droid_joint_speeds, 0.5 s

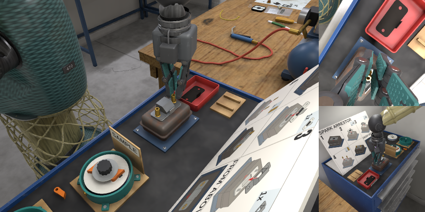R joints 154 15 28 102 -28 -62 118, 702 -106 91, 1 1 -100, 99 11 1, 9. Torso joints 484. Camera 893 -517 438, -38 64 -67, 88 46 -5

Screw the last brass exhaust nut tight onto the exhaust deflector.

[0.10, -0.36, -0.41, -0.08, 0.54, 0.11, 1.37, 1.00, -0.003]
